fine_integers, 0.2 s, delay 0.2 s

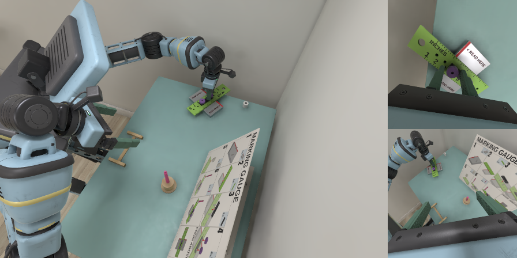R 433 -144 381, 46 45 -77, 69 -72 0, 110. L 645 283 53, 0 0 -100, -22 -97 0, 37. Base. Camera 647 -447 862, -6 55 -84, 99 11 0
43274,-14445,38112,-25341,-10184,-9233,11000,64542,28327,5270,-31195,3543,-28,3712,0,0,0

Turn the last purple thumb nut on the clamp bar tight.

43268,-14414,38101,-25339,-10190,-9233,11000,64551,28314,5276,-31368,-1338,-28,3712,-20,-10,-1
